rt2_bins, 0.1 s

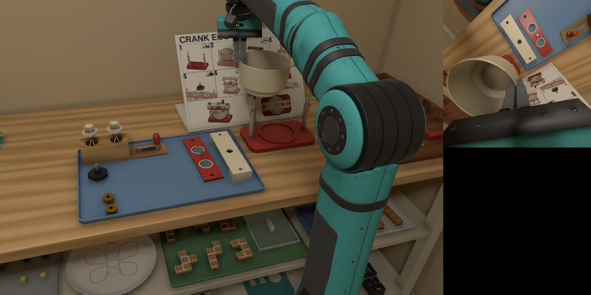R 612 37 263, -2 -6 -100, 28 96 -7, 2. Camera -332 316 662, 80 -20 -57, -22 -97 3

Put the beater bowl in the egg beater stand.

0 132 117 126 128 128 127 255
